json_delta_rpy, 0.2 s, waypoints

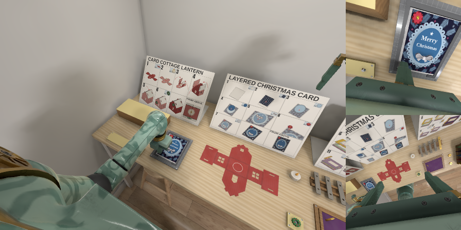R 604 -216 418, 0 0 -100, -17 -99 0, 110. L 409 275 24, 0 0 -100, 0 -100 0, 0. Base. Head 29 46. Camera 106 38 659, 61 33 -72, 48 -88 0

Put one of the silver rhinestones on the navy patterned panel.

{"right": {"position": {"x": 0.7, "y": 0.4, "z": -0.1}}, "left": {"position": {"x": -0.5, "y": 0.3, "z": -3.5}, "rotation": {"roll": 0.1, "pitch": 0.1, "yaw": 0.0}}}
